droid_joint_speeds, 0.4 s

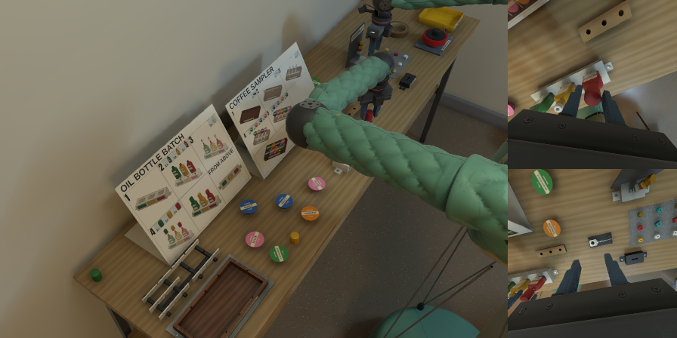R joints 44 80 -57 101 80 -79 -155, 652 -648 198, 0 0 -100, -9 -100 0, 44. L joints 77 -11 -105 84 78 -76 -126, 558 -387 122, 0 0 -100, -70 -72 0, 36. Torso joints 859. Base. Camera 280 895 1270, 33 -57 -75, -87 -50 -1

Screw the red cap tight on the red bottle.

[0.00, 0.00, 0.00, 0.00, 0.00, 0.00, 0.00, 0.60, -0.11, 0.03, 0.12, 0.00, -0.12, -0.12, 1.91, 0.67, 0.000, 0.000, 0.000, 0.000]
